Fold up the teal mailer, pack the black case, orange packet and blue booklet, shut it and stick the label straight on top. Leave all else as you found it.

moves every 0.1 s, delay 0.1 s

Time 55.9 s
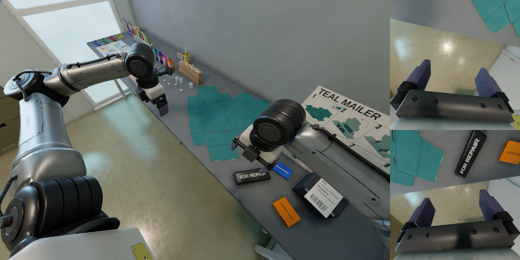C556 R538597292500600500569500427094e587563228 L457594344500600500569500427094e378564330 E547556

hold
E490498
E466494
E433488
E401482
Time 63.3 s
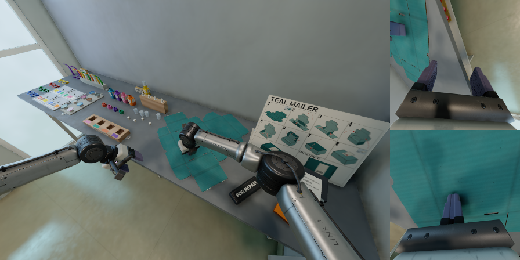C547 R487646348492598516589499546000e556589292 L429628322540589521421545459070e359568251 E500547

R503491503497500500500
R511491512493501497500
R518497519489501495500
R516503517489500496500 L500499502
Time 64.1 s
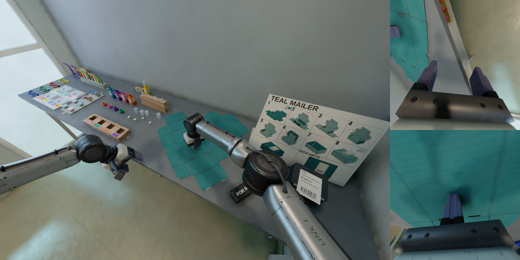C547 R494646355499600499589501546000e545588292 L429628321540589521421545459070e359567252 E500547

R498514495
R495514489
R492514482
R489514475
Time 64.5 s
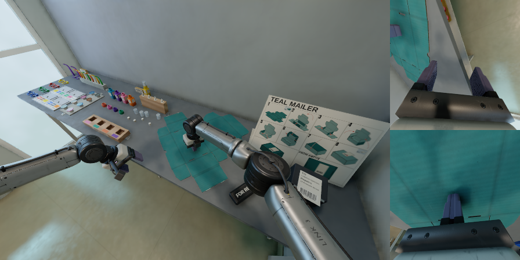C547 R493647353500600501589500546000e547590291 L429628322540589521421545459070e359568250 E500547

R486515471e508505499
R486515470
R485515470
R486515470
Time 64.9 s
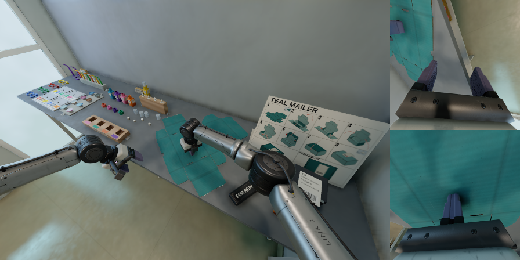C547 R490647347500600500589500546000e550590291 L429628322540589521421545459070e359568250 E500547

R486515470
R489515476
hold
hold
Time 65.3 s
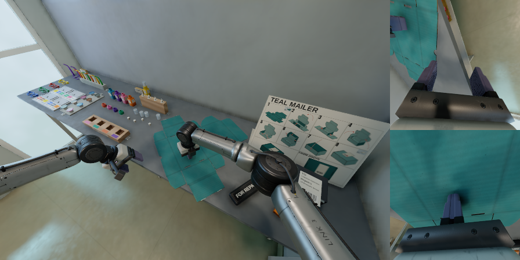C547 R488647342500600500589500546000e551590291 L429628322540589521421545459070e359568251 E500547

hold
R490514480498499501500
R486514473498498501500
R483515469498498501500
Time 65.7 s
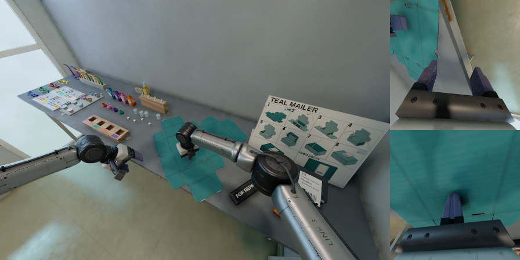C547 R486647339500600500588500547000e552590291 L429628322540589521421545459070e359568251 E500547

R483515468499498501500
R482515468499497501500
R482515467498497501500
R482515467498497501500
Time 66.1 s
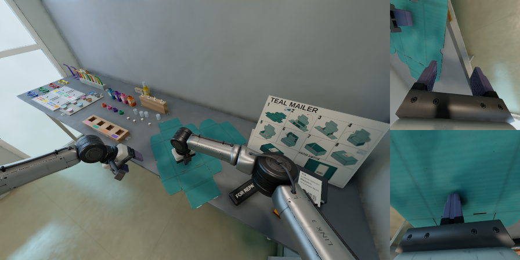C547 R481647332500600501587499550000e552591291 L429628322540589521421545459070e359568250 E500547

R482515467498495501500e496504499
R483515468498494501500e495505499
R483515468498494501500
R483515467498494501500
